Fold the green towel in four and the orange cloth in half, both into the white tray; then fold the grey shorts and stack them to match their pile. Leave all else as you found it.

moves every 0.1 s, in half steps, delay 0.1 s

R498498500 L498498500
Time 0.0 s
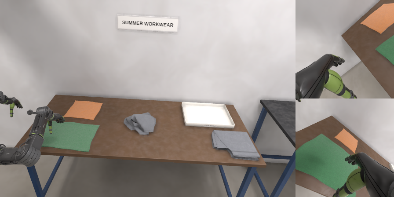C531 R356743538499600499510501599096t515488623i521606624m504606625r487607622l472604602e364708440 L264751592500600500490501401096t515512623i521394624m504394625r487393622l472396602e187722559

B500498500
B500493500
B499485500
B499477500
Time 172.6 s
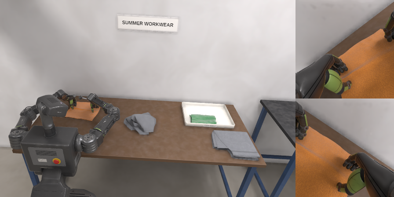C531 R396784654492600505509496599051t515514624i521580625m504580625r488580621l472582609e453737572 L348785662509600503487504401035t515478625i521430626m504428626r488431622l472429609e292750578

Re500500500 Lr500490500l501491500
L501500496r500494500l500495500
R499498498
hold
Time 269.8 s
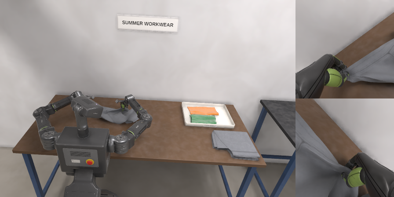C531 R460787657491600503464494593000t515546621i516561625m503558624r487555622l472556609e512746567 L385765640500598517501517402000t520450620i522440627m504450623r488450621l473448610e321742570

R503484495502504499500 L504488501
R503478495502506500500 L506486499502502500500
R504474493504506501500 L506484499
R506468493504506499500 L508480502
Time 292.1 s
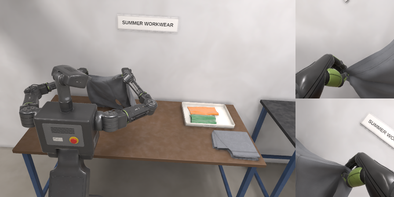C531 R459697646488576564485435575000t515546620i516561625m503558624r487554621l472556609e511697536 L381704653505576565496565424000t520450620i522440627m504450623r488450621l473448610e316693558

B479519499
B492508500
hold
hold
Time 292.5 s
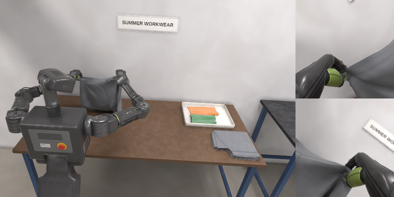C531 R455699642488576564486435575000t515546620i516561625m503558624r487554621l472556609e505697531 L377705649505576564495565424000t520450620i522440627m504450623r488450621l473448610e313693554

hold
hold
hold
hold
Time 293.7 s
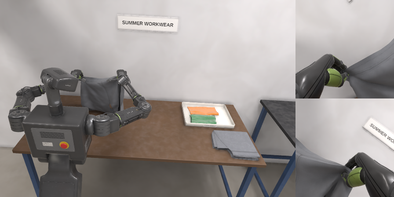C531 R455699642488576564486435575000t515546620i516561625m503558624r487554621l472556609e505698531 L377705649504576564495565424000t520450620i522440627m504450623r488450621l473448610e311694553

R483522486496504499500 L485518486496500501500
R481524483496504499500 L481522483496500501500
R480528481496506499500 L480526481496500501500
R478530480496506499500 L480526481496500499500
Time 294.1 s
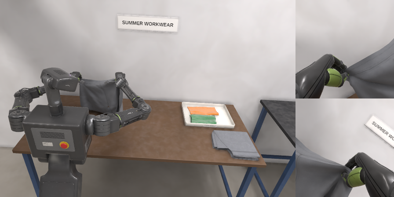C531 R452705639491578562489438577000t515546620i516561625m503558624r487554621l472556609e505701531 L373711646504578562495562422000t520450620i522440627m504450623r488450621l473448610e308696551

R477530482494506499500 L478526480496500499500
R479530483494506499500 L478526480494500501500
R482530481496506501500 L480524481
R482528481496506501500 L482522481496500501500
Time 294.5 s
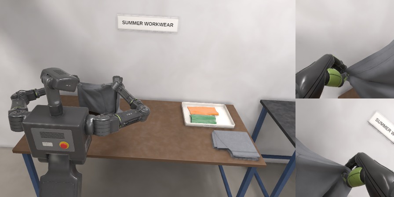C531 R448712636494581559492441580000t515546620i516561625m503558624r487554621l472556609e503705532 L369717643504580559495559420000t520450620i522440627m504450623r488450621l473448610e303698549

R485522486496506499500 L485520484496500501500
R486516489 L488514489
R494508492498502500500 L492506492498500500500
hold
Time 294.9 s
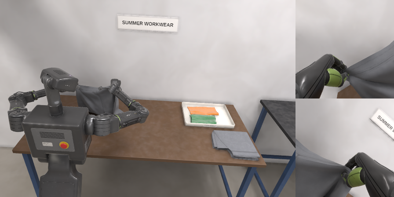C531 R445717634496582557494442582000t515546620i516561625m503558624r487554621l472556609e502708532 L367720640504582557495557418000t520450620i522440627m504450623r488450621l473448610e301700547

hold
hold
L500498498
hold
R500498498 L502500499e503494503
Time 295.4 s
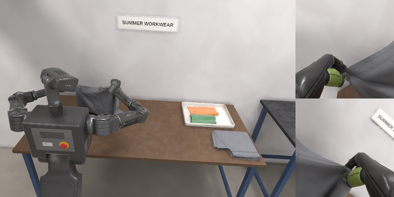C531 R445717634496582557494443582000t515546620i516561625m503558624r487554621l472556609e502707532 L367720640504582557495557418000t520450620i522440627m504450623r488450621l473448610e301700547

hold
hold
hold
hold
B494500500
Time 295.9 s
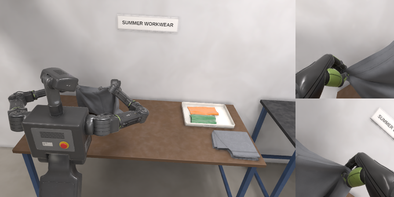C531 R445717634496582557494443582000t515546620i516561625m503558624r487554621l472556609e502707532 L367721640504582557495557418000t520450620i522440627m504450623r488450621l473448610e301699547

B480500500
B464500501
B453500501
B450500501
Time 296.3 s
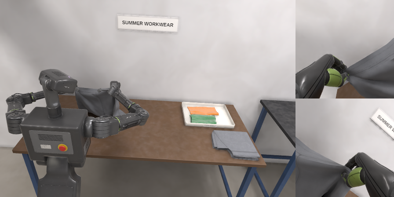C531 R445717621496582557494443582000t515546620i516561625m503558624r487554621l472556609e502707519 L366721628504582557495557418000t520450620i522440627m504450623r488450621l473448610e299699534

B455500501
B469500501
B487500500
hold
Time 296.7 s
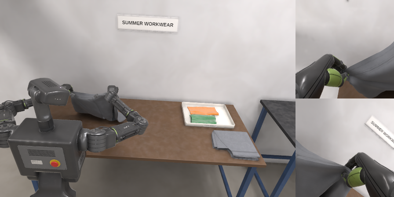C531 R444716605496582558494442581000t515546620i516561625m503558624r487554621l472556609e500707505 L365719611504582558495558419000t520450620i522440627m504450623r488450621l473448610e300699520

hold
hold
hold
hold
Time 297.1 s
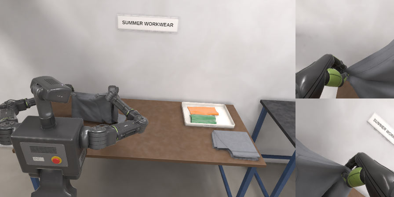C531 R444717609496582557494443582000t515546620i516561625m503558624r487554621l472556609e501707506 L365721615504582557495557418000t520450620i522440627m504450623r488450621l473448610e299699521

hold
hold
hold
R500500502
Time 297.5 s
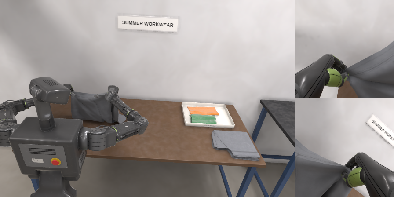C531 R444717607496582557494443582000t515546620i516561625m503558624r487554621l472556609e501707506 L365721614504582557495557418000t520450620i522440627m504450623r488450621l473448610e300699521

hold
hold
hold
hold
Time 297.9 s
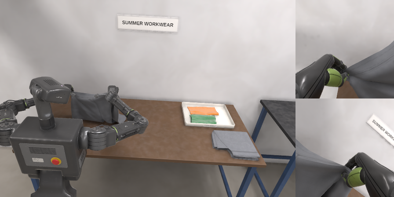C531 R444717607496582557494443582000t515546620i516561625m503558624r487554621l472556609e501707506 L365721614504582557495557418000t520450620i522440627m504450623r488450621l473448610e300699521

hold
hold
hold
hold
hold
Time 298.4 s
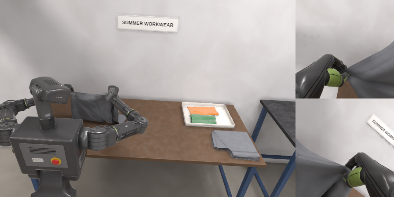C531 R444717607496582557494443582000t515546620i516561625m503558624r487554621l472556609e501707506 L365721614504582557495557418000t520450620i522440627m504450623r488450621l473448610e300699521

R499502487 L498502489
R501508480 L498508481
R500514475500502500500 L500512475
R500514473 L500514473
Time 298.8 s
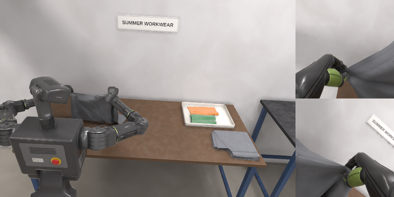C531 R444719604496582557494443582000t515546620i516561625m503558624r487554621l472556609e502709504 L366722611504582557495557418000t520450620i522440627m504450623r488450621l473448610e298700520

R499518471498502500500 L499516471498500500500
R501520469 L499516469
R499522467 L499520467
R500524465500502500500 L500522465
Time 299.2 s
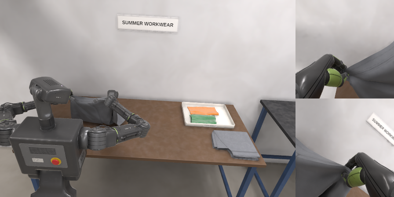C531 R444724598497582557495443582000t515546620i516561625m503558624r487554621l472556609e504712501 L366727605504582557495557418000t520450620i522440627m504450623r488450621l473448610e296703517

R500526463498504500500 L498522463498500501500
R500526463 L498524463
R499528461 L501526461e490510489
R499530459500502500500 L499528461e490510489
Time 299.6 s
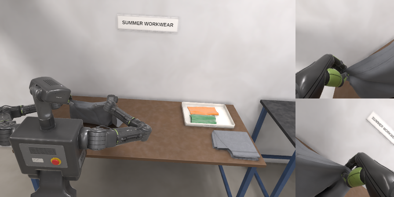C531 R444730591498583556497444583000t515546620i516561625m503558624r487554621l472556609e507715496 L366732597504583556495556417000t520450620i522440627m504450623r488450621l473448610e293706515

R499532459498504500500 L499528461
R499534459e508510481 L499532459498500500500
R499532459498502500500 L500530457
R502534457498504500500 L499530459498500501500
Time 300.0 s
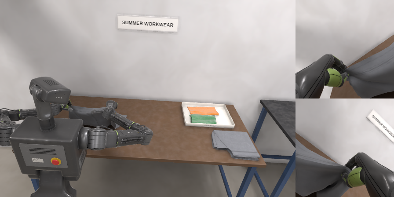C531 R444737582499583555498445583000t515546620i516561625m503558624r487554621l472556609e509718491 L366739589504583555495555417000t520450620i522440627m504450623r488450621l473448610e291709512

R500536457i504476490 L500534457
R499536459498502500500 L500534457498500500500
R499538459498504500500l500499500 L500534457498500500500
R497538458498504501500 L497534460
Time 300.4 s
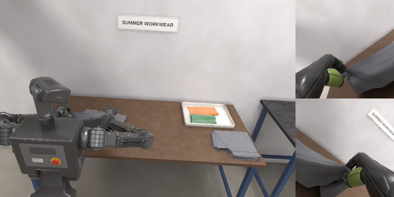C531 R444746573501584554500446584000t514546620i515561625m503557624r487554621l472556609e510722486 L366747580504584554494554416000t520450620i522440627m504450623r488450621l473448610e289714508

R497538458 L497536460498500500500e494512488
R499538459498502500500 L499536459496500501500
R499540459496504499500 L501536461
R501538461e500512484 L501538461498500500500
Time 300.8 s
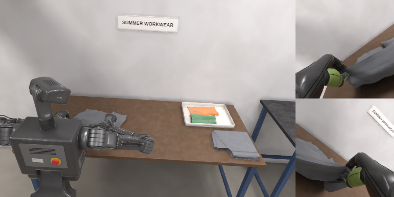C531 R444755565501585552502448585000t515546620i516561625m503558624r487554621l472556609e511725481 L366755571503585552494552415000t520450620i522440627m504450623r488450621l473448610e288717505

R498538463498504500500e502510484 L498536463498500500500
R498538463498504500500 L498536463
R498536465 L498536465498500500500
R498536465498502500500 L498536465496500499500
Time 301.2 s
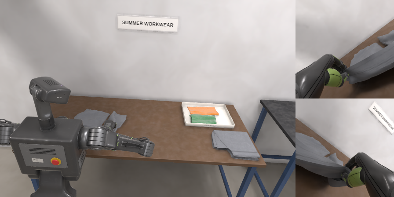C531 R444763557503586551504449586000t515546620i516561625m503558624r487554621l472556609e511728477 L366763564504586551494551414000t520450620i522440627m504450623r488450621l473448610e288722502

R498534465496504501500 L498532465
R498532467 L498532467498500501500
R499532469498502500500 L497530469498500501500
R499530469498500500500 L497528470e500510492
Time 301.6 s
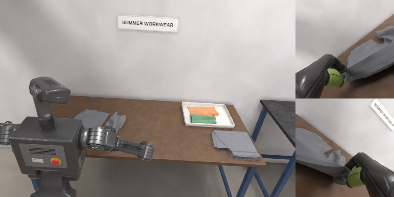C531 R444771550503587550506450587000t515546620i516561625m503558624r487554621l472556609e510731473 L365771557503587549494550413000t520450620i522440627m504450623r488450621l473448610e287726499

R497528470498500500500 L499526471498500500500
R498524473496500499500 L498524473498500501500
R498522475 L498524475496500501500
R500520475 L497522477
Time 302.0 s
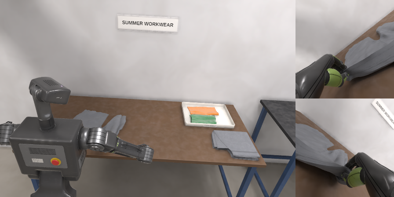C531 R443777544504588548506452588000t515546620i516561625m503558624r487554621l472556609e510733470 L365777551503588548494548412000t520450620i522440627m504450623r488450621l473448610e287728497

R499520479498500501500e501502494 L497518479498500500500
R498516483e500500498 L498514483
R498506489 L498508489
hold
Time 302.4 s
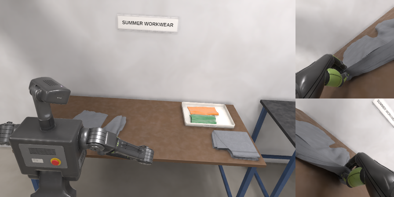C531 R443780541503588547506453588000t515546620i516561625m503558624r487554621l472556609e510733468 L365780548503588547494547412000t520450620i522440627m504450623r488450621l473448610e287729495

hold
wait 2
R499498498504500499500 L497500495504500499500
R499500498509500498500 L496502493508500500500
R499502498513500499500 L494504490512500501500
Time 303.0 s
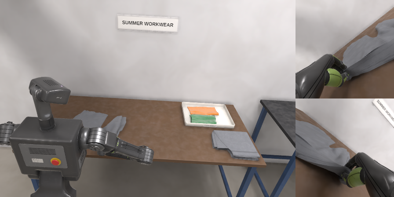C531 R443780541504587549506451587000t515546620i516561625m503558624r487554621l472556609e510734468 L364780547504587549494549413000t520450620i522440627m504450623r488450621l473448610e287730494

R500502498515500499500 L494502490515498499500
R500502498516500500500 L493502488517498498500
R499500498518500500500t505526485i504477491m501491496 L494502488519500498500
R499500496516500500500t505524487i504478492m501492497 L494502488516500500500t499481490i498522491m500502499r500498500l500499500
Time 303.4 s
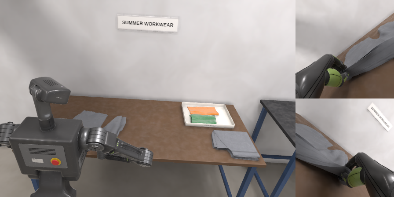C531 R443781541504581558506442581000t515546620i517561625m503558624r487554621l472556609e509736465 L363781546504581558495558419000t520450620i522440627m504450623r488450621l473448610e287733491

R497500495513500499500t502522488i500479492m501493497 L496500491513500499500t497500499i499510496m500495501r500493500l499493500
R499500496t499515493i493485494m501496498r500502500l500502500 L497498493t495514503i499502498m500491502r500492500l500493500
R499496496t498497500i496494497m500503500r500507500l500507500 L499496496t494517504i498500499m500490503r500491500l500493500
R501494496t498484503i498503499m500507501r500509500l500509500 L499496496t495520504i499496499m500488502r500491500l500491500
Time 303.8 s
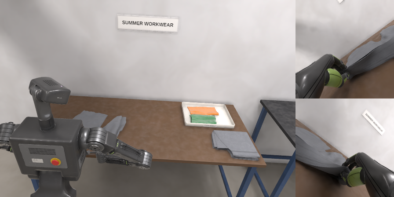C531 R443781541504577564505436577000t517547621i522560626m504556624r487555621l472557609e508737464 L363781544504577564495564423000t517458622i522442625m504444624r488443621l472442610e287734489

R499494496t498483504i499503500m500507501r500508500 L499494496t498512502i500494500r500493500l500493500e499496506
R499492496t499480503i499510501m500510501r500509500l500508500 L499492496t500507500i500493500m500493500r500493500l500492500
R499490494t499490501i500507500m500506500l501506500 L499492496m500497500l500494500
R499490494t500493500i500507500m500506500r500507500l501508500 L497490493498500500500t501504500i500494501m500496500r500494500l500493500
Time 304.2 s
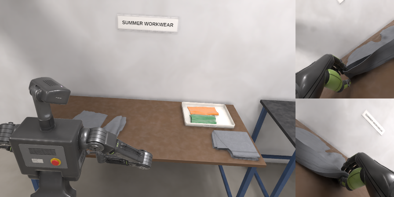C531 R443780540504577564505436577025t515526625i521566626m504567625r487566621l472567609e509737464 L362780544504577564495564423024t515473625i521435625m504433626r488434621l472433610e286733490

R499488494496500501500m500504500 L497488493496500501500t500504500i500495500m500496500r500495500l500495500
R500484492492500500500t500497500i500504500m500504500r500505500l500505500 L499484496492500500500t500505500i500495500m500496500r500495500l500496500
R500480492490500500500t500496500i500504500m500504500r500505500l500505500 L499480494490500500500t500504500i500496500m500496500r500496500l500496500
R498478491487500501500 L497476493487500501500t500504500i500497500m500497500r500497500
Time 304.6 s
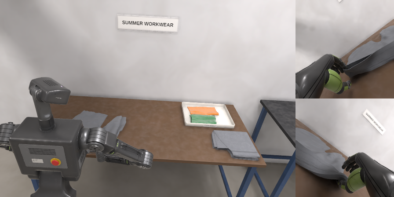C531 R443777539504580560505439579035t515522624i521572625m504572625r487573621l473574609e510735464 L362778543504580560495560420034t515478624i521429625m504428626r488428621l472426610e285731490

R498476489487500501500t500497500i500503500m500503500r500503500l500503500 L497474493487500501500t500504500i500496500m500496500r500497500l500496500
R498474489489500502500 L497472493489500502500
R498476489492500500500t500498500i500503500m500503500r500502500l500502500 L498474491492500500500t500503500i500497500m500497500r500497500l500497500
R500478490492500500500i500502500 L497476493492502500500
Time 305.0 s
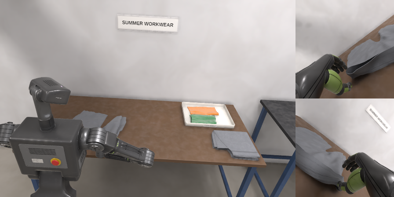C531 R443773537503584553506446584042t515518624i521575625m504575625r487576621l473578610e512733465 L362773541503585553494553416043t515482624i521424626m504424626r488424621l472422610e283728491

R500482490492500500500e506486510 L499480494494502501500
R499488494
hold
hold
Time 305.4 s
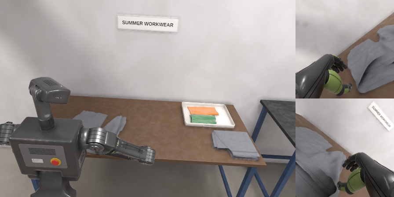C531 R443770535503587550506450587045t514517624i521577625m504577625r487577621l473579610e513731466 L361770541504586550494550414045t515483624i521423626m504423626r487423621l472421610e282727491

L499498498
hold
hold
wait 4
R508494500498498500500 L509490504494500501500t500502500i500498500m500498500r500498500l500498500
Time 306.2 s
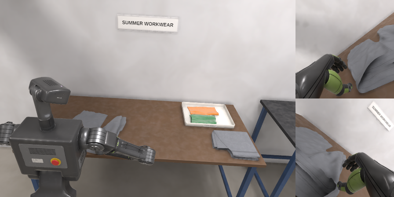C531 R443770535503587550506450587045t514517624i521577625m504577625r487577621l473579610e513731466 L361770540504586550494550414045t515483624i521423626m504423626r487423621l472421610e282727491

R518492502494494499500t501499500 L518480510489502502500t500505500i500495500m500496500r500495500l500495500
R524490503492490500500 L524474514487504501500r500496500e515486534
R526490502492490500500t500499500l500501500 L525478514485504503500t501505500i500496500m500496500r500496500l500496499
R526490502490490500500 L527478515485504503500t501504500i500496500m500496500r500496500l500497500
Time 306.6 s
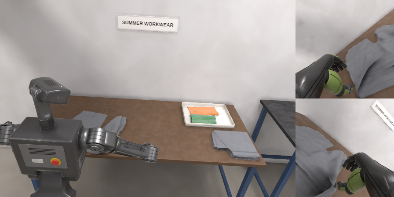C531 R447769536501589545500455589045t515517624i521577625m504577625r487577621l473579610e518724465 L366766543503591542491542410055t515488624i521418626m504419626r487418621l472416609e285725497

R528488502490488500500i500501500r500501500 L527480515483504502500t500505500i500495500m500495500r500495500l500496500
R528486502490488500500 L527482515481504502500t500505500i500495500m500495500r500495500l500496500
R528488502488488497500t500499500m500501500 L529484515481504502500t500505500i500495500m500495500r500495500l501496499
R528490504488486497500 L531488515481506502500t500506500i500495500m500494500r500495500l500495498
